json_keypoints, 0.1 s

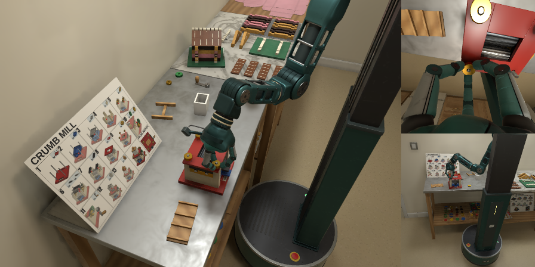R 282 387 993, 0 0 -100, -31 -95 0, 20, tips 0 -17 152, 17 10 151, -16 9 152. Base. Camera 89 965 1700, 28 -67 -69, -92 -39 0
{"arm": {"points": [281.3, 386.7, 1112.8, 287.7, 405.4, 992.8, 275.5, 367.7, 992.8], "thumb": [0.0, -16.7, 151.5], "index": [16.5, 9.5, 151.4], "middle": [-16.1, 9.3, 152.1]}, "base": [0.0, 0.0, 0.000]}

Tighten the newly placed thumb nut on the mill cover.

{"arm": {"points": [281.3, 386.6, 1113.6, 286.1, 399.5, 993.6, 277.4, 373.5, 993.6], "thumb": [0.0, -17.7, 151.5], "index": [15.5, 9.5, 151.4], "middle": [-15.1, 9.3, 152.1]}}
